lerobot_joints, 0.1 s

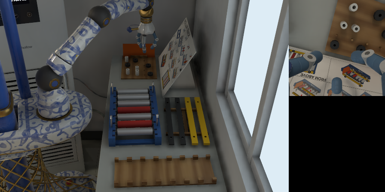R joints -21 47 18 55 -13 79 -25, 577 285 183, 0 1 -100, 49 87 1, 50, tips 0 -33 146, 29 17 146, -28 16 147. Torso joints 493. Base. Camera 62 -1373 1071, 24 79 -57, 96 -29 0
{"j1.pos": -20.7, "j2.pos": 47.0, "j3.pos": 17.7, "j4.pos": 55.3, "j5.pos": -12.9, "j6.pos": 79.3, "j7.pos": -25.0, "grip.pos": 35, "thumb_x.pos": 0.0, "thumb_y.pos": -33.3, "thumb_z.pos": 146.3, "index_x.pos": 28.7, "index_y.pos": 16.7, "index_z.pos": 146.4, "middle_x.pos": -28.4, "middle_y.pos": 16.3, "middle_z.pos": 146.6, "t1.pos": 492.7, "forward.pos": 0.0, "left.pos": 0.0, "turn_left.pos": 0.0}

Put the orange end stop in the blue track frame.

{"j1.pos": -20.7, "j2.pos": 46.8, "j3.pos": 17.8, "j4.pos": 55.6, "j5.pos": -12.9, "j6.pos": 79.2, "j7.pos": -24.9, "grip.pos": 35, "thumb_x.pos": 0.0, "thumb_y.pos": -33.2, "thumb_z.pos": 146.4, "index_x.pos": 28.8, "index_y.pos": 16.7, "index_z.pos": 146.4, "middle_x.pos": -28.0, "middle_y.pos": 16.6, "middle_z.pos": 146.0, "t1.pos": 492.7, "forward.pos": 11.9, "left.pos": 31.4, "turn_left.pos": 4.4}
